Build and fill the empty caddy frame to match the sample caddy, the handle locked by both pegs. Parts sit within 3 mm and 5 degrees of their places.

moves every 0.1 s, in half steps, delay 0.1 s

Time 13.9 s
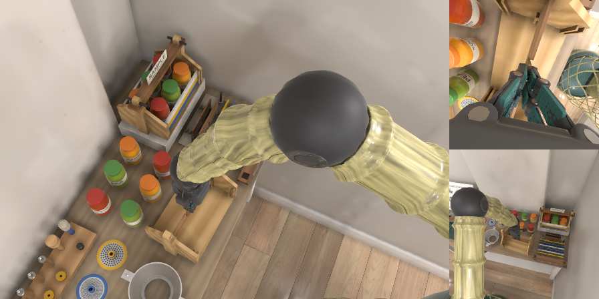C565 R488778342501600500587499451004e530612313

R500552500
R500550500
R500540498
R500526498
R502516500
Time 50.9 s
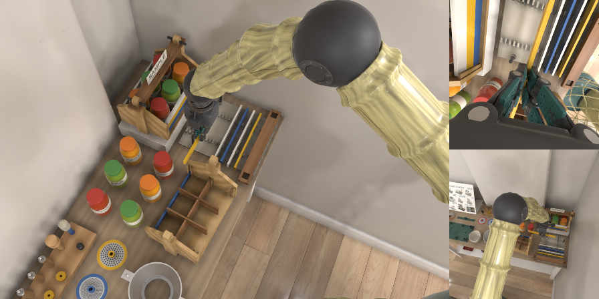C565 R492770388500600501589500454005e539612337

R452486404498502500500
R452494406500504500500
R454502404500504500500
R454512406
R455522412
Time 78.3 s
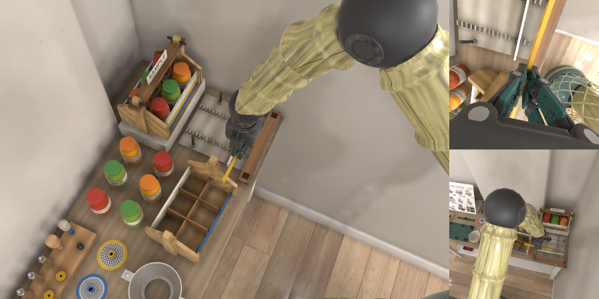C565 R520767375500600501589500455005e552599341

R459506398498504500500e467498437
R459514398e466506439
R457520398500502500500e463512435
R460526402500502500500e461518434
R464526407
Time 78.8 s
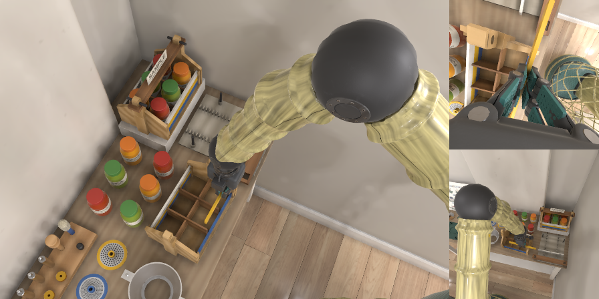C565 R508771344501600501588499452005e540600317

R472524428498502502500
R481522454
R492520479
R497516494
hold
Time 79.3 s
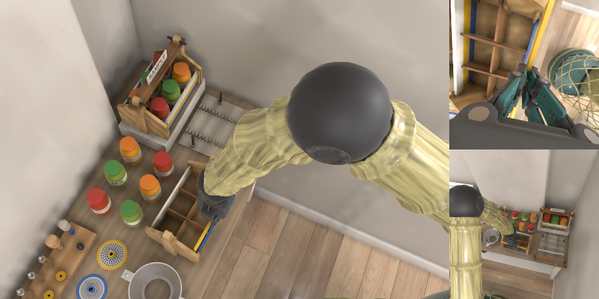C565 R504777333500600500587500451005e535605311

R500502500
hold
hold
R500504500
R502510502
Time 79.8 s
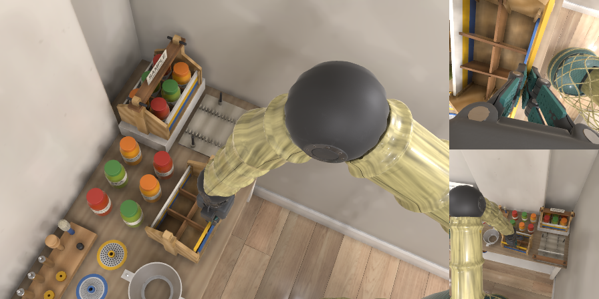C565 R504777333500600500587500451005e535605311

R502516502
R500520500
R500524498
R500526498
R500536500
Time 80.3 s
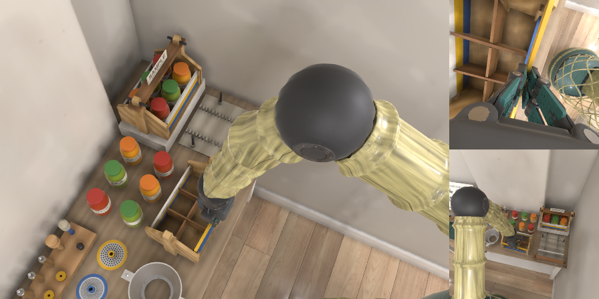C565 R504783333500600500587500451005e532610314

R500544500
R500544500
R500536500
R502526500
R500514498
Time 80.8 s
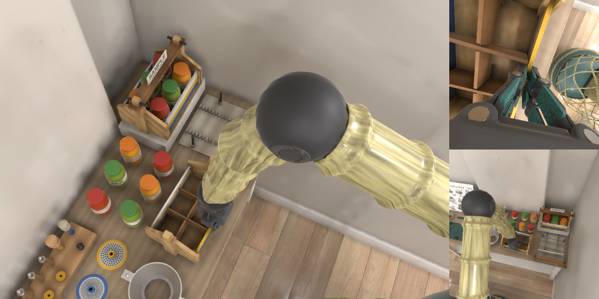C565 R504793333500600500587500451005e528618317

R500506498
hold
hold
R500502500500500502510
R500502500500500502505
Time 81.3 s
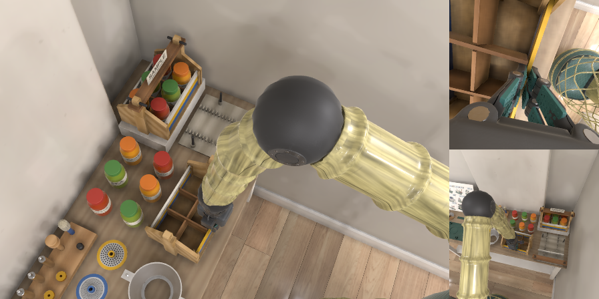C565 R504794333500600500587500451005e527620317

R500500500
hold
R500494500
R500468500
R502438500500500498500
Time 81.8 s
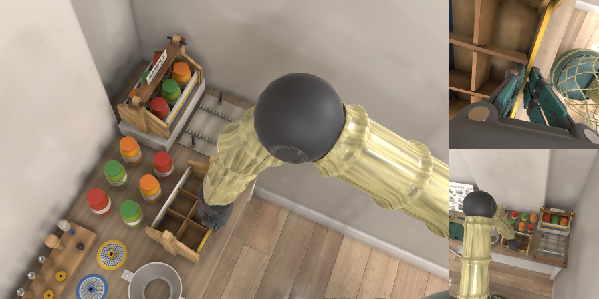C565 R504794333499600500587501451011e527619317

R505414508
R508404517
R512406539
R518416556500498498500
R521426570
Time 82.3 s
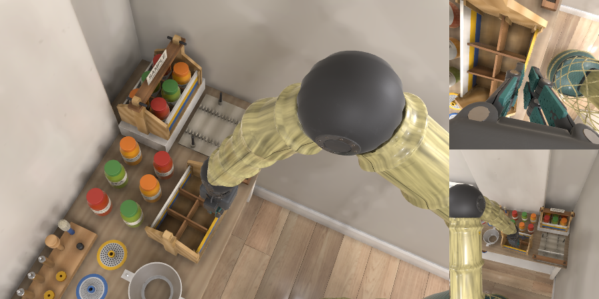C565 R506768341500600500588500452011e540598313

R524434580500498500500
R525444586500498500500
R527454590e545474550
R530464595500498498500
R530474597
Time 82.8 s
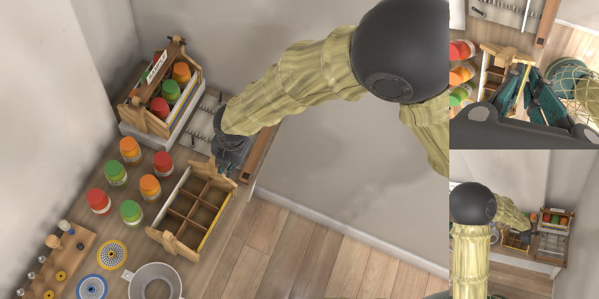C565 R513754365500600500589500454011e554589326

R530488597500498500500
R530502597
R530522597502498500500
R528540592502496500500
R524562576
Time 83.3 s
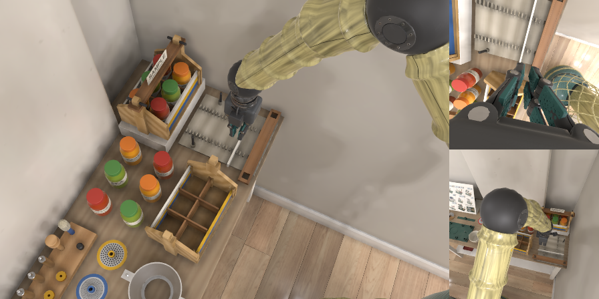C565 R521757391500600499590500456011e559595345

R519578564502498500500
R515590549502498500500
R512596535
R506598519
R503594510
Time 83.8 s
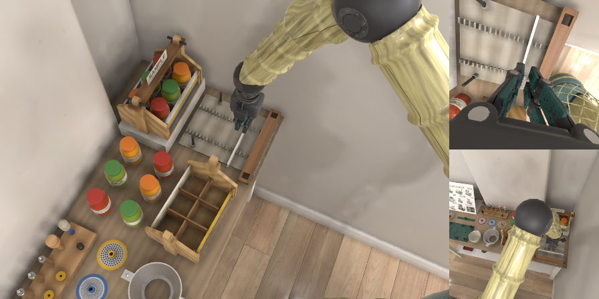C565 R525781404501600499590499457011e555614362

R500574504502498502500
R502550500
R500528498
R500516498
R500506498500500500500
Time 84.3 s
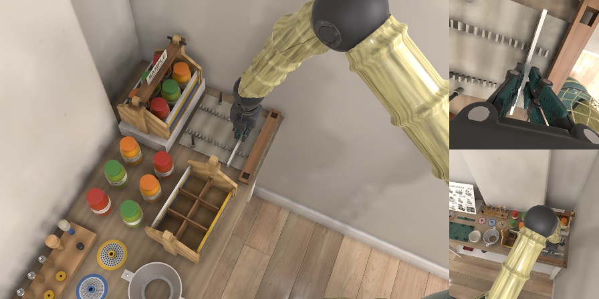C565 R526794405500600500591500458011e552625367

hold
hold
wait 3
R498500498
hold
hold
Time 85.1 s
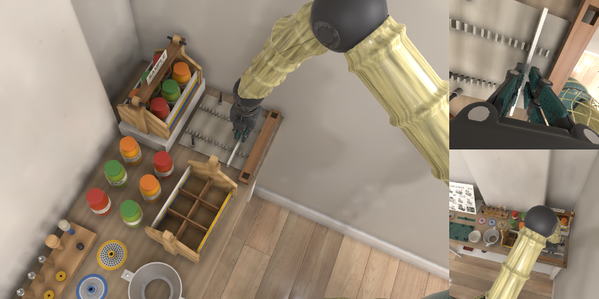C565 R525794405500600500591500458011e552625367

hold
R500512500
R500526500
R500528500
R500522500
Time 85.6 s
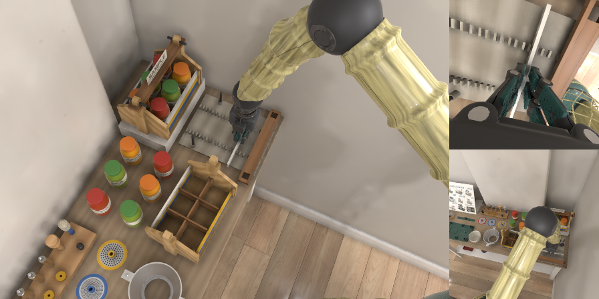C565 R525798405500600500591500458011e551629368

R500512498
R502508498
hold
hold
hold
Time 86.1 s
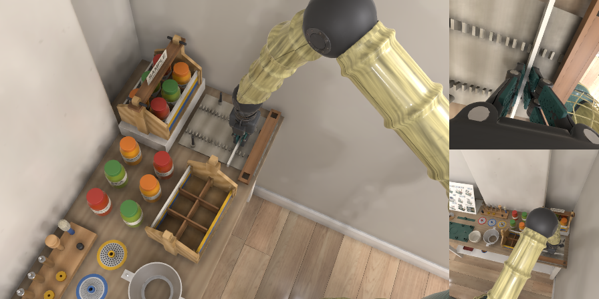C565 R525801404500600500591500458011e550631369

hold
R500498500500500500489
hold
hold
R500500498
R500482498
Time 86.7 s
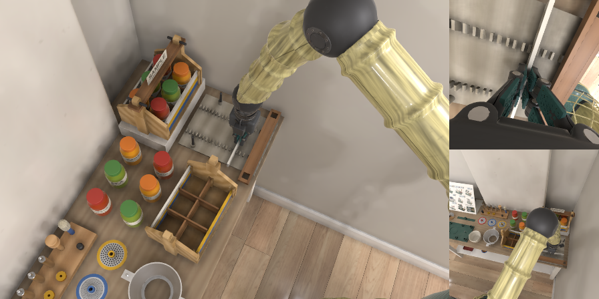C565 R525801405500600500591500458005e550630369

R500452496
R498422496
R497404492e523422467
R495396488e526416461
R496396484500502498500
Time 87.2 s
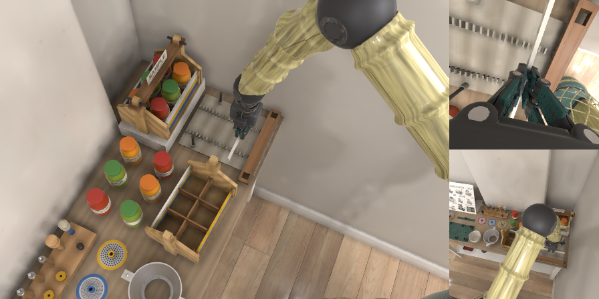C565 R525786404500600500591501458005e554618364

R494398477
R489400467500502500500
R485406455500502500500
R482414442
R476430428498502498500
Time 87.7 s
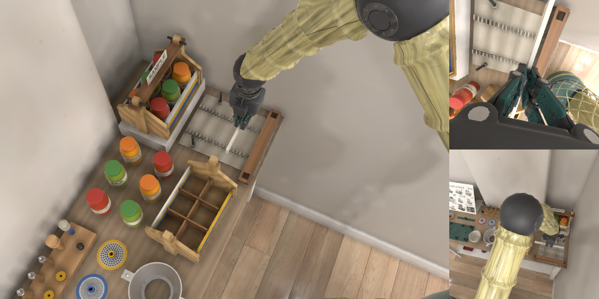C565 R523759396499600501590501456005e560596348

R471446417
R470468407500502498500
R470488403500502500500
R468506401500502500500
R470520403498502500500
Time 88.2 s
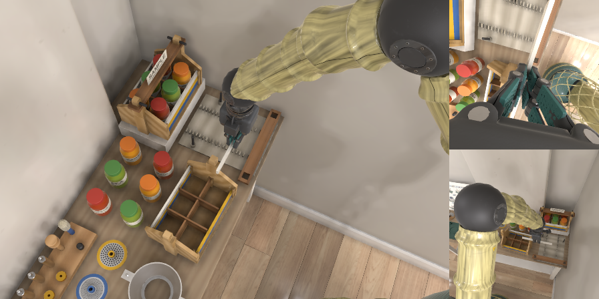C565 R515746371500600501589500454005e556586323

R470534405498502500500e468514459
R470544409498502500500
R473554412498502500500
R475560418500502502500
R478568426500502502500
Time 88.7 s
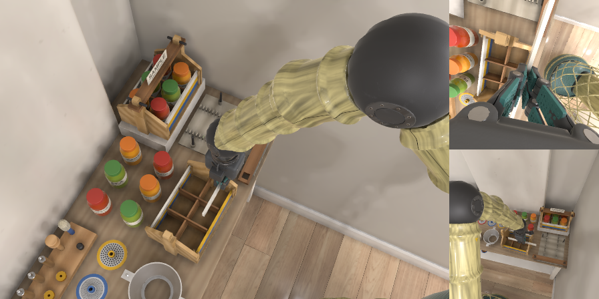C565 R507758346501600500588500452005e545592311

R481572438
R485566455
R491552475
R497536490
R500522496
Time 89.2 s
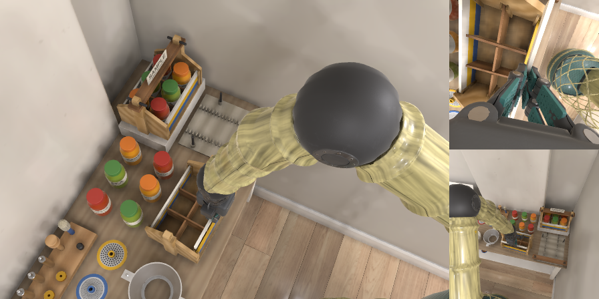C565 R503775333500600501588500452005e535604309

R500510498
hold
hold
R502500500
hold
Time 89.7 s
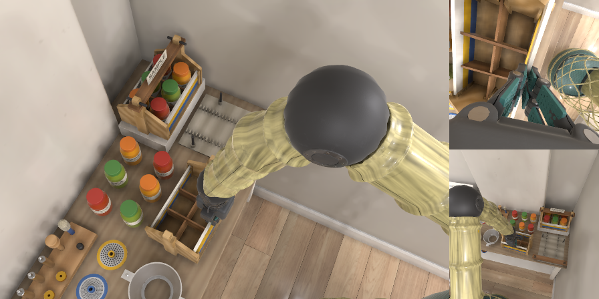C565 R503777333500600501588500452005e534605310

R500502500
R500508500
R500514500
R500520500500502500500
R500524500
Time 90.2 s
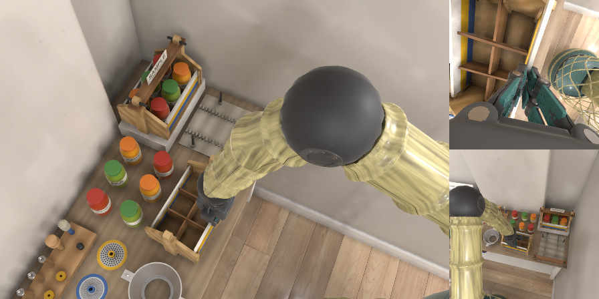C565 R503780333500600501587500451005e533607311

R500524498
R500526498
R500530500
R500530500
R500520500
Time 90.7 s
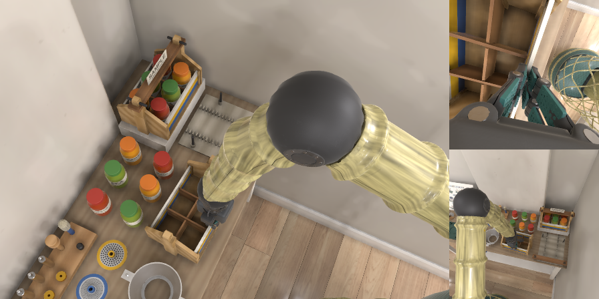C565 R503787333500600501587500451005e530612313

R500510500
hold
hold
hold
hold
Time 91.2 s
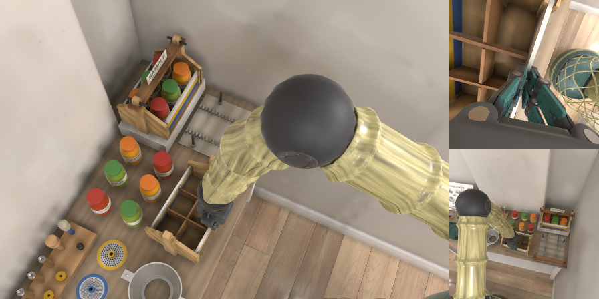C565 R503789333500600501587500451005e529615314

hold
R500500498500500500540
R500500498500500500540
R500500500500500500540
R502500500500500500526
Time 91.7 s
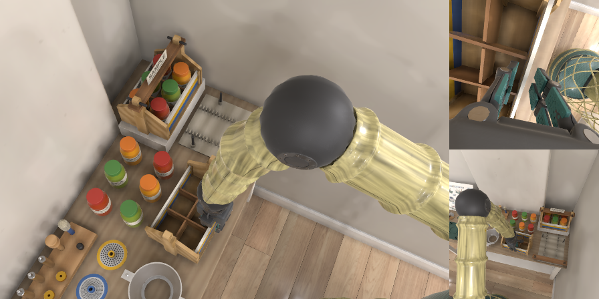C565 R503789333500600501587500451045e529615313

hold
R500500500
R498484500
R494458503
R477444512
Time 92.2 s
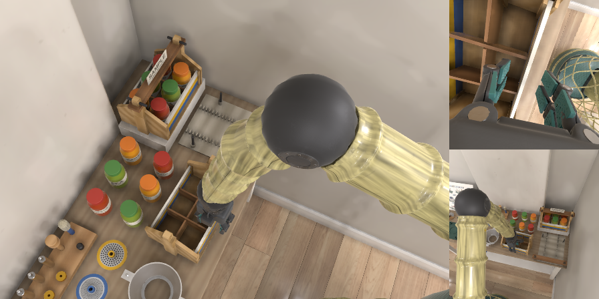C565 R503787333500600501587500451058e529614313

R449450527
R426462540
R418472543e494510497
R418476545e490518505
R418480545e486524505
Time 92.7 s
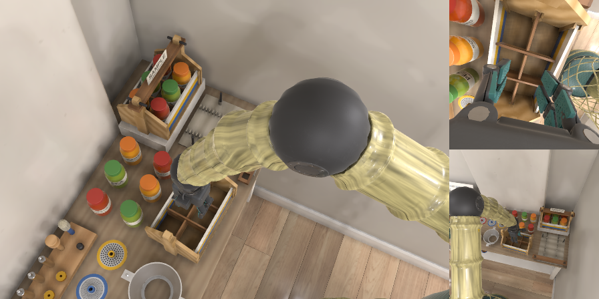C565 R487775342500600501587500451058e531610309

R416482545e483530506
R414486545e481536510
R418492545e479540512
R424498542500500502500e479544514
R441506532e481542514
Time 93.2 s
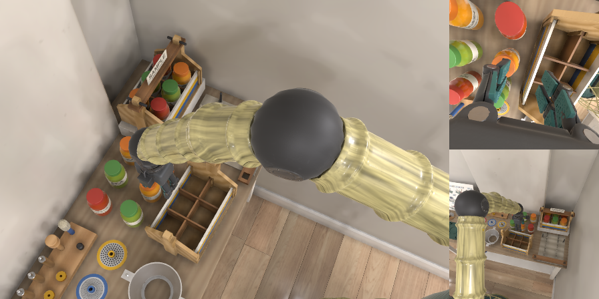C565 R462772355501600500587500451058e525621312

R464514520
R481516510
R492516503
R500510500
hold
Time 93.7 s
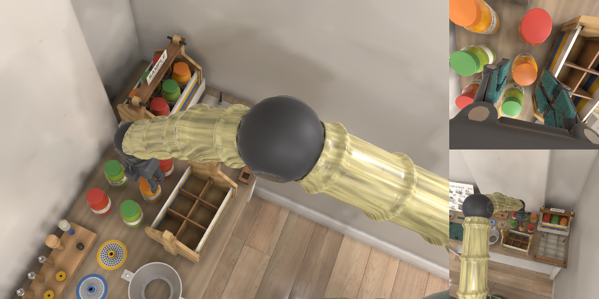C565 R456775358500600500587500451058e522627313

hold
hold
R500516500
R500532500
R500532500
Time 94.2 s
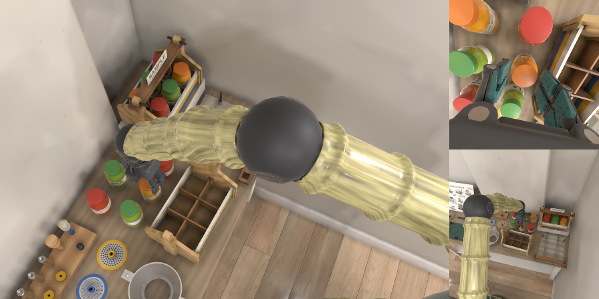C565 R457778358500600501587500451058e522628314

R500518500500500500500
hold
R500500500
hold
hold
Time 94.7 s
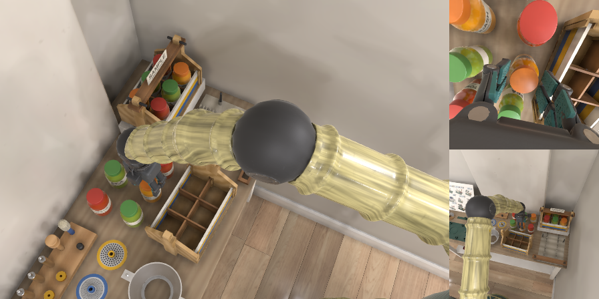C565 R457781358500600500587500451058e521632315

R500500500500500500460
R500500498500500500460
R500500498500500500460
R500500500500500500460
R500494500500500500490
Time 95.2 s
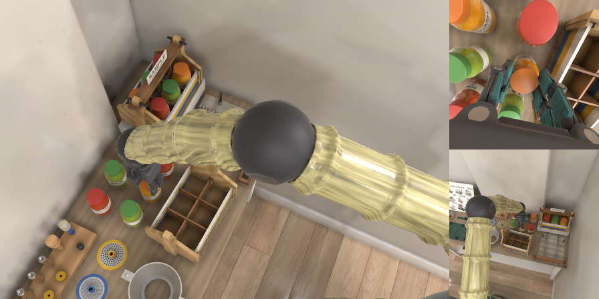C565 R456782358500600500587500451045e521632315

R502468500500500500490
R506436499500500500490
R520412496
R538406494
R557414492
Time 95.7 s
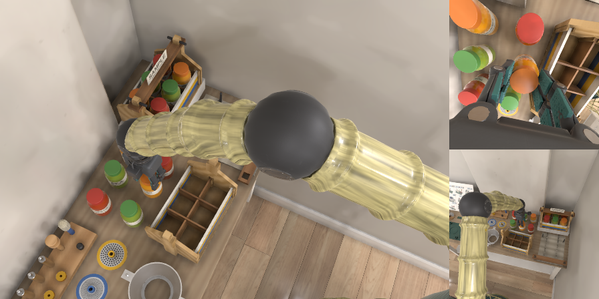C565 R459768358500600501587501451045e524623313

R574432492
R588450491
R597466488
R601482487
R601494487
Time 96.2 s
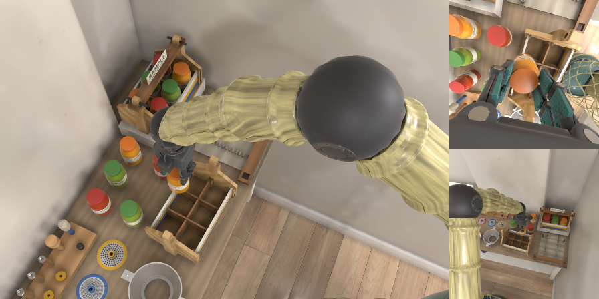C565 R481754356499600501587501451045e537601310

R597508488
R587518489
R563524491
R536524494
R514520499
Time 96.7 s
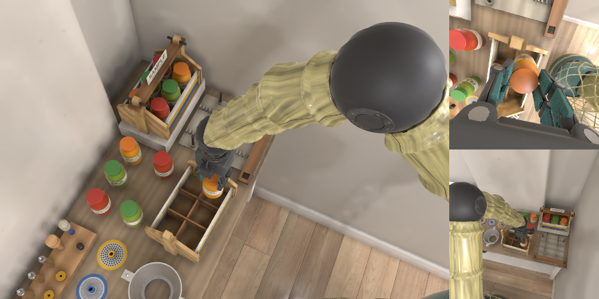C565 R504758353500600500587500451045e545594315

R504514500
hold
hold
hold
R500508500
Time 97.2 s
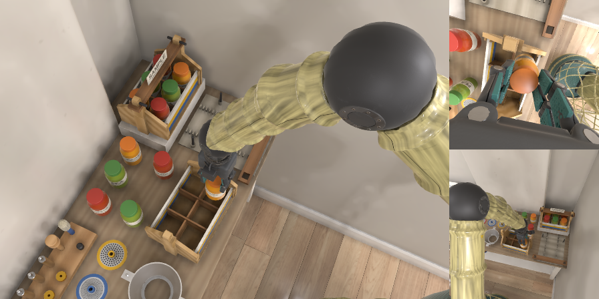C565 R504760353500600500587500451045e544595316

R500518500
R500528500
R500532500
R500546498
R500556498
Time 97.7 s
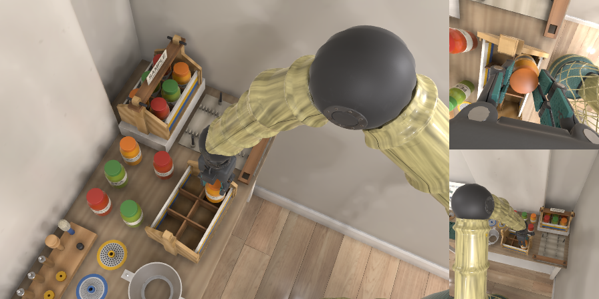C565 R504768353500600500587500451045e541599319

R500550500
R500536500
R502520498
R502512498
hold
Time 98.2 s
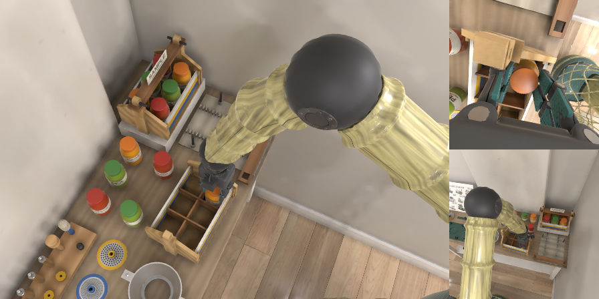C565 R504779353500600500587500451045e536609324

hold
hold
R500502500500500500513
hold
hold
hold
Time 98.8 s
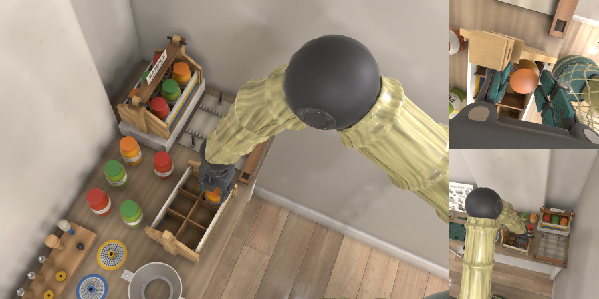C565 R504780353500600500587500451058e536609324

R500492498
R500464498
R496434502
R487412509
R470406517e533446468
